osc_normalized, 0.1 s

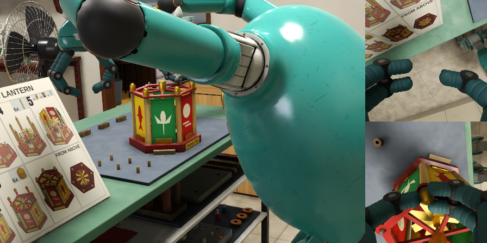R 419 -163 176, -7 1 -100, -98 19 7, 6, tips 0 -14 129, 12 9 130, -12 9 131. L 326 357 249, 0 1 -100, -48 -88 -1, 29, tips 0 24 130, 12 -23 131, -12 -23 131. Base. Camera -325 1108 445, 48 -84 -26, -87 -49 -4

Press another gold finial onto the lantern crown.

[0.000, 0.000, -0.006, 0.000, 0.000, 0.000, 1.00, 0.000, -0.044, 0.025, 0.000, 0.038, 0.019, 0.000, 0.038, 0.019, 0.000, 0.000, 0.000, 0.000, 0.000, 0.000, 0.54, 0.000, 0.000, 0.000, 0.000, 0.000, 0.000, 0.000, 0.000, 0.000, 0.000, 0.000, 0.000]
